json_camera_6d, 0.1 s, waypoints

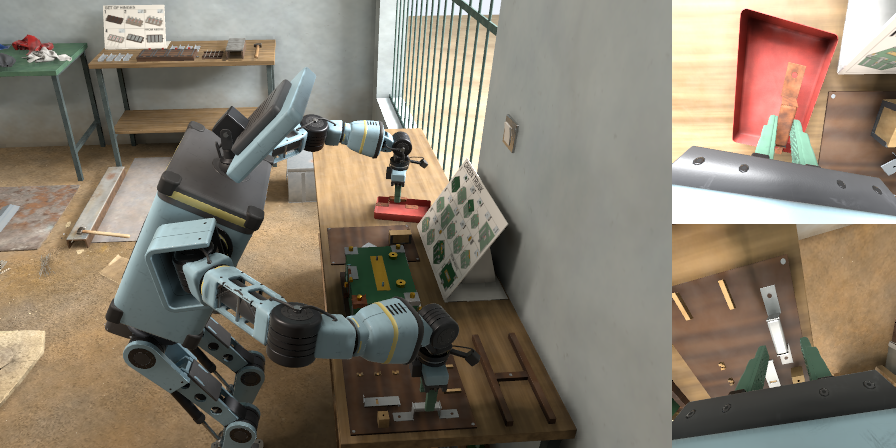R 205 387 1310, -1 85 52, 7 52 -85, 44. L 222 -96 2103, 0 84 54, -17 53 -83, 19. Base. Camera 1089, 0 -85 -52
{"right": {"position": [0.205, 0.387, 1.310], "rotation": [0.997, -0.029, 0.067, 0.072, 0.521, -0.851], "gripper": 0.044}, "left": {"position": [0.222, -0.096, 2.103], "rotation": [0.986, 0.090, -0.141, -0.167, 0.528, -0.832], "gripper": 0.019}, "base": [0.000, 0.000, 0.000]}

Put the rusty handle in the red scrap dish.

{"right": {"position": [0.205, 0.387, 1.311], "rotation": [0.997, -0.034, 0.075, 0.082, 0.522, -0.849], "gripper": 0.044}, "left": {"position": [0.228, -0.072, 2.113], "rotation": [0.985, 0.092, -0.146, -0.173, 0.533, -0.828], "gripper": 0.000}, "base": [0.000, 0.000, 0.000]}
